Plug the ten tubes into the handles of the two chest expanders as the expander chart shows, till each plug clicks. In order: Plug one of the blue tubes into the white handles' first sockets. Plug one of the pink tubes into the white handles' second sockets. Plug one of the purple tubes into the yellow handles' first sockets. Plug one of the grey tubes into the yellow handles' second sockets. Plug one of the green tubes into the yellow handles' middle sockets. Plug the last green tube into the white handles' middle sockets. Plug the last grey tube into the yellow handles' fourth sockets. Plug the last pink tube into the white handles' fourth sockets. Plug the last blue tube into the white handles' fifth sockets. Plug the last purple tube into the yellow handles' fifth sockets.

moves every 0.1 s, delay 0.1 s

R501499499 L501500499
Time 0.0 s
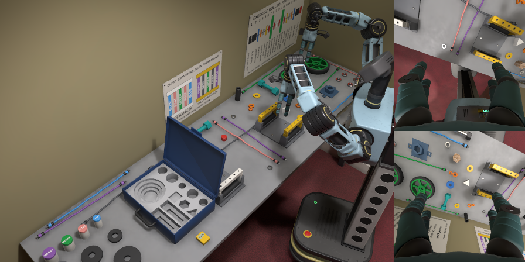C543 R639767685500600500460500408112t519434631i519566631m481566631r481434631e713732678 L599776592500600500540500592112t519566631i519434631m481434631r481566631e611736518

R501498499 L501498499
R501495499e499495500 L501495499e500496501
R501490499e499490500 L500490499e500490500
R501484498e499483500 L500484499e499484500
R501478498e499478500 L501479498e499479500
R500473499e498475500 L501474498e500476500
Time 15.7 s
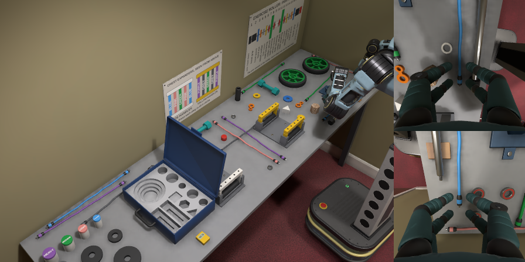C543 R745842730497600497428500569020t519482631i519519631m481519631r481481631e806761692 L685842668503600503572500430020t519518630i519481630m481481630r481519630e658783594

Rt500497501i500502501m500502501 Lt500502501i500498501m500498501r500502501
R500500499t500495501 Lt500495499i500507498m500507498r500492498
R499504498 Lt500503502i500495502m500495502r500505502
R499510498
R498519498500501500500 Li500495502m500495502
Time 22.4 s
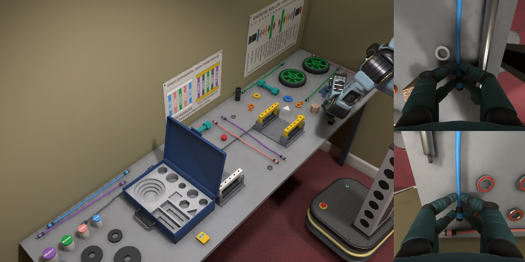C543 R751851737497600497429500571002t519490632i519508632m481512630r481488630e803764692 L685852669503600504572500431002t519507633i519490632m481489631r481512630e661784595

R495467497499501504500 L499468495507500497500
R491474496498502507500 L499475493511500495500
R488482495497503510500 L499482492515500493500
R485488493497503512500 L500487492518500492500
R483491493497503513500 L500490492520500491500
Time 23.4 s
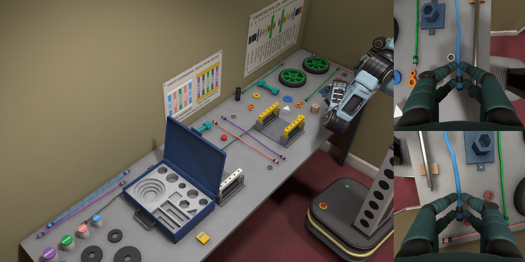C543 R740837733469595492437486576002t519491632i519508632m481512630r481488630e811758690 L686837665520587545574517435001t519507632i519490632m481489631r481512630e651783568

R483493492497503513500 L501493492522500491500
R483493492497504513500 L500493491522500491500
R483493492497504514500 L500493491521500491500
R483494492497504514500 L501493492521500491500
R483494492497503514500 L501493492521500491500
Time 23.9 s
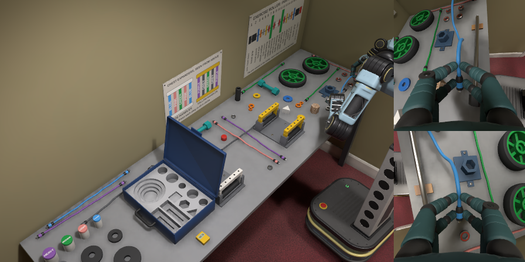C543 R732834730451586489444478580002t519491632i519508632m481512630r481488630e812760687 L686833663530565570577527442001t519507632i519490632m481489631r481512630e648778553

R483494492497503513500 L500494492521499491500
R483493492497504513500 L500494492521499491500
R483493492497504514500 L500494492521499491500
R483492492496504515500 L500493492519498491500
R485491491495504516500 L500493492516497492500
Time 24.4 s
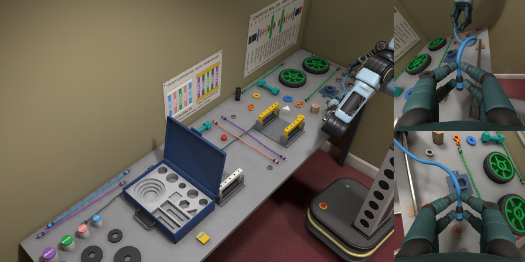C543 R723830726432572488455471585001t519491632i519508632m481512630r481488630e812764682 L687829660536532587582534454001t519507632i519490632m481489631r481512630e642773551

R486489490494504517500 L501493493513495492500
R487487489493504518500 L502494493510493493500
R487486489492504519500 L503494494508491493500
R488485489491504520500 L503494494506491493500
R488486489491504520500 L502493494506490493500
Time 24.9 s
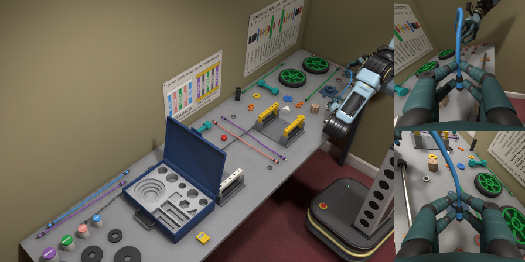C543 R717826722416553486467471590001t519491632i519508632m481512630r481488630e810770675 L687826658531514594588532466001t519507632i519490632m481489631r481512630e644774550

R488486489491504520500 L502493494505490493500
R487485489491505520500 L502493494506490493500
R487485489491505520500 L502494494506490493500
R488485489491505520500 L502494495506490493500
R489487490492504518500e486512485 L502494495505491494500
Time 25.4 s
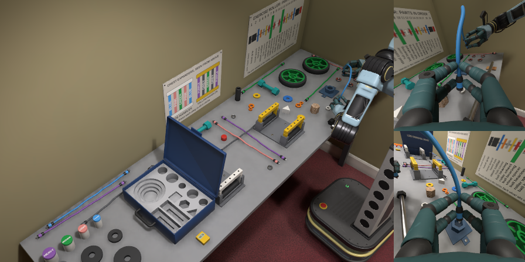C543 R711818717403520487483477596001t519491632i519508632m481512630r481488630e805777666 L687823656516502599596524484001t519507632i519490632m481489631r481512630e652776546

R490489490492503516500e487510488 L502494496504492494500
R492491492494502512500 L501496496503494496500
R494494495496502509500 L501497498503496497500
L501499498
R498498498
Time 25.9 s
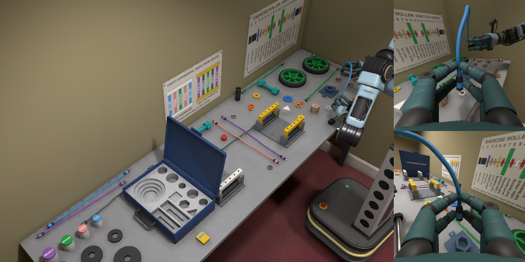C543 R707813714400499491491484598001t519491632i519508632m481512630r481488630e799782661 L688821654507495600598518494001t519506632i519490632m481489631r481512630e657778544

hold
hold
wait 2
B500501501
B501502503
B502503504
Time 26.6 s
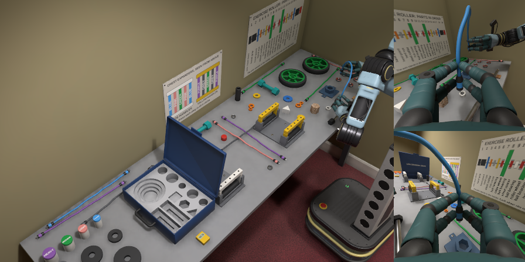C543 R707813714400498491491485598001t519491632i519508632m481512630r481488630e798782660 L688821654506495600598517495001t519506632i519490632m481489631r481512630e658778544

B502503505
B502504506
B503505507
B504506508
B504507510
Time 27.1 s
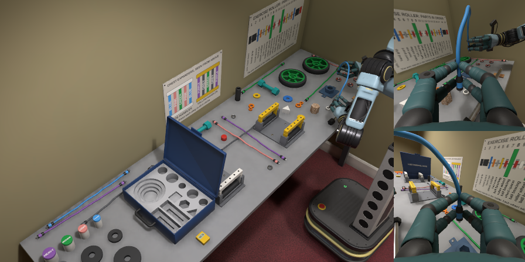C543 R701813713401498488489485598001t519491632i519508632m481512630r481488630e795782661 L684820652504495600598518497001t519506632i519490632m481489631r481512630e656778542

B504507511
B504507511
B504508512
B505509513
B505509513
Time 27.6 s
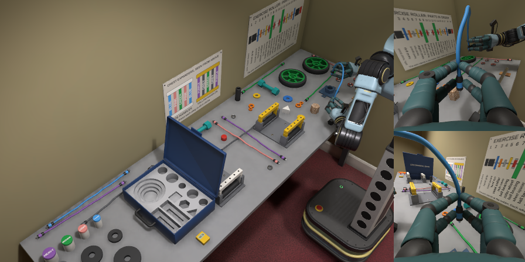C543 R692813710401498484484485598001t519491632i519508632m481512630r481488630e788782663 L677821649500495600598517501001t519506632i519490632m481489631r481512630e654778538

B505509513
B505509513
B505509513
B505509514
B505509514
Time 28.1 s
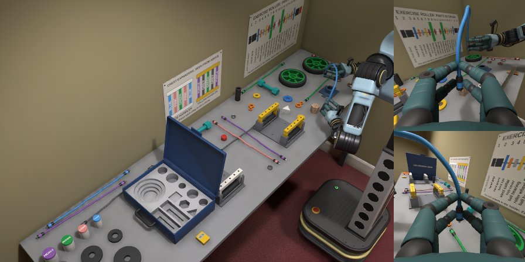C543 R681813707402499479480485597001t519491632i519508632m481512630r481488630e779782664 L669821645495495600598517506001t519506632i519490632m481489631r481512630e652778533

B505509513
B505509512
B505509512
B504508512
B504507511
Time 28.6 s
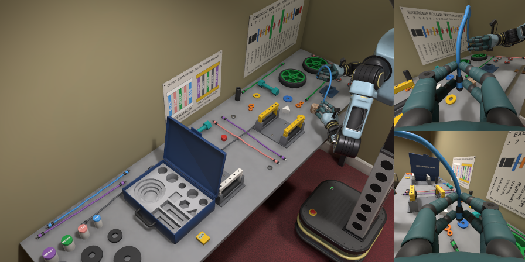C543 R670813703403499474475485596001t519491632i519508632m481512630r481488630e770782665 L661821641490495599598517511001t519506632i519490632m481489631r481512630e650778528

B504506510
B504506508
B503505507
B502505507
B502504506
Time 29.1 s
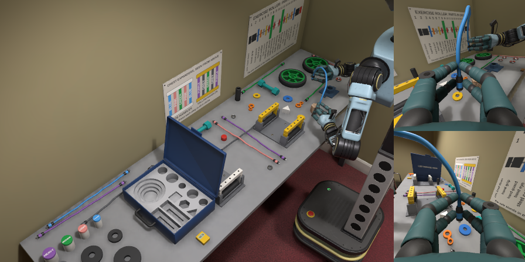C543 R663813700404499471472485595001t519491632i519508632m481512630r481488630e764782666 L656821638486495599597517514001t519506632i519490632m481489631r481512630e648778524

B502503504
B501502503
hold
hold
B501501501
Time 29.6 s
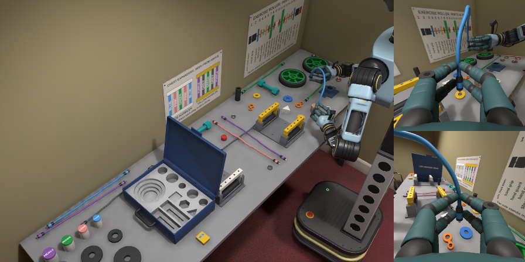C543 R660813699405499470470485594001t519491632i519508632m481512630r481488630e761782666 L654821637485495599597517516001t519506632i519490632m481489631r481512630e648778523

B501502502
B501502504
B502503505
B503504506
B503505507
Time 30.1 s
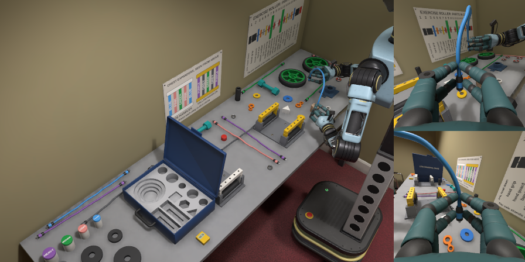C543 R657813698405498469469485594001t519491632i519509632m481512630r481488630e759782666 L653820635484495599597517517001t519506632i519490632m481489631r481512630e648778522

B503506509
B503507510
B504507510
B504507511
B505508512
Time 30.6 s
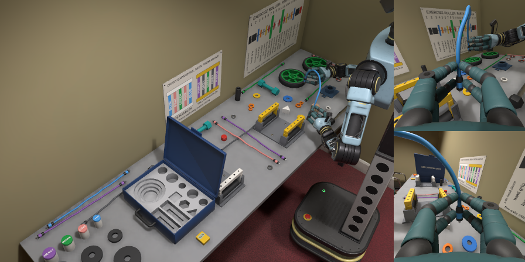C543 R651813695406499466466485593001t519491632i519509632m481512630r481488630e753782666 L648821632481495598596517520001t519506632i519490632m481489631r481512630e647778518

B505509512
B505509513
B505509513
B505509513
B505509514
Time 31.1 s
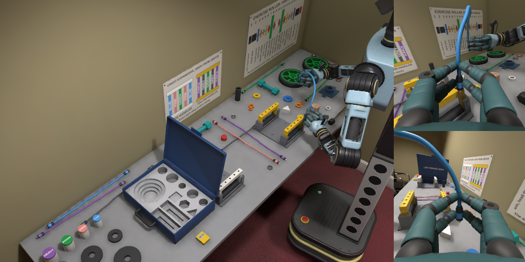C543 R641813690408499461462485591001t519491632i519509632m481512630r481488630e745782666 L641821627476495597595517524001t519506632i519489632m481489631r481512630e645778513

B505509514
B505509513
B505509513
B505509513
B505508512
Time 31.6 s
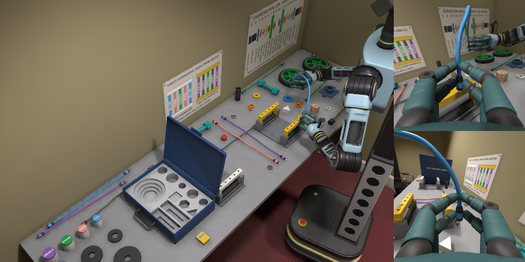C543 R630813683410499456457485589001t519491632i519509632m481512630r481488630e736782665 L634821620471495595594517530001t519506632i519489632m481489631r481512630e644778507

B504508511
B504508511
B504507510
B504506509
B503505508
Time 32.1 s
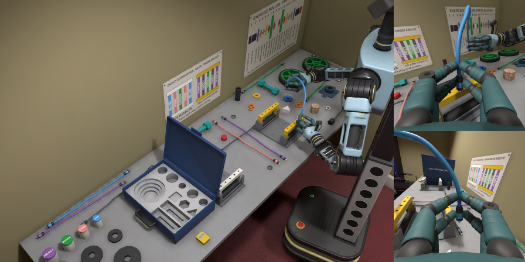C543 R623813678412499453453485587001t519491632i519509632m481512630r481488630e728782664 L629821616467495594593517533001t519506632i519489632m481489631r481512630e643778503

B502504507
B502504506
B502503504
B501502503
hold
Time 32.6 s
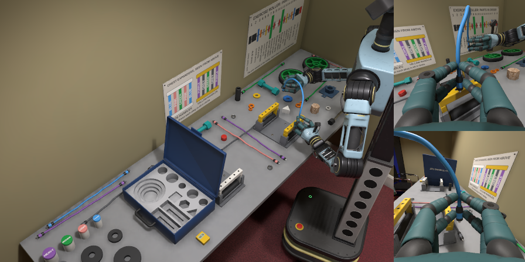C543 R618813675413499450451485586001t519491632i519509632m481512630r481488630e724782664 L625821612465495593592517536001t519506632i519489632m481489631r481512630e643778500

B501501501
B501501502
B501502503
B502504505
B503505507
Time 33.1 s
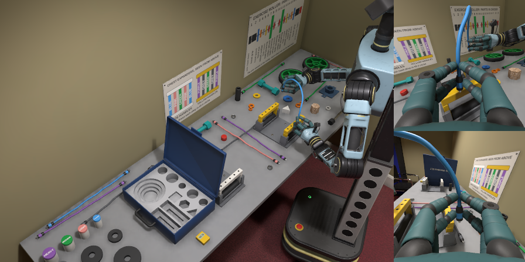C543 R617813674414498450451485586001t519491632i519509632m481512630r481488630e722782664 L625821612464495593592517536001t519506632i519489632m481489631r481512630e643778499

B503506509
B504507510
B504508511
B505508512
B505509513
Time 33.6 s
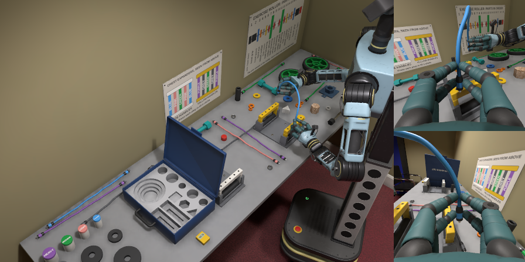C543 R610813669415498447448485584001t519491632i519509632m481512630r481488630e716782662 L620821607461495592590517539001t519506632i519489632m481489631r481512630e643778495

B505509513
B505509513
B505508513
B504508512
B504507510
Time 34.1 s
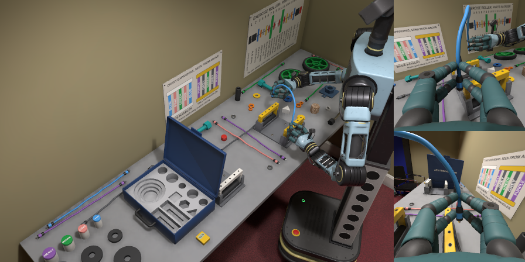C543 R601813661418499442443485581001t519491632i519509632m481512630r481488630e708782660 L614821600456495590588517544001t519506632i519489632m481489631r481512630e643778490

B504506509
B503505508
B502505506
B502503504
B501502503
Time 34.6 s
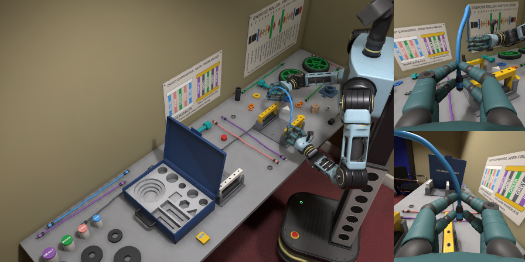C543 R596813657420499440441485579001t519491632i519509632m481512630r481488630e702782659 L611821596453495588587517547001t519506632i519489632m481489631r481512630e643778486

B501501503
B504502506
B506503508
R499500500
hold
